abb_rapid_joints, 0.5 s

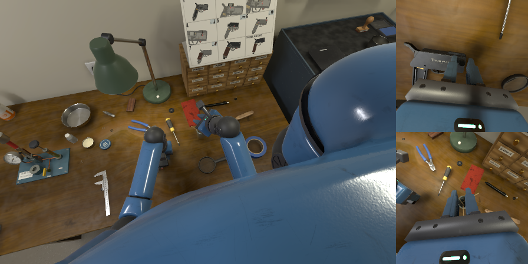R joints 9 -23 135 11 -69 143, 435 -227 205, 69 8 -72, 37 -89 25, 19. L joints -36 10 83 0 -94 -163, 419 -33 40, 0 0 -100, -33 -94 0, 25. Torso joints 727. Base. Head -29 63. Camera 86 -31 872, 40 -22 -89, -48 -88 0
T_ROB_R: MoveAbsJ [8.6,-22.9,134.5,11.5,-68.8,143.2], vmax, fine, tool0;
T_ROB_R: g_MoveTo 19.2;
T_ROB_L: MoveAbsJ [-36.2,10.2,83.4,0.1,-93.6,-163.1], vmax, fine, tool0;
T_ROB_L: g_MoveTo 24.7;
Set_torso [726.7];
Set_base [0.0,0.0,0.0];
Set_head [-28.9,62.9];

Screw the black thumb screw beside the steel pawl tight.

T_ROB_L: MoveAbsJ [-36.4,10.1,83.5,0.0,-93.4,-100.4], vmax, fine, tool0;
Set_base [0.0,-0.1,0.0];
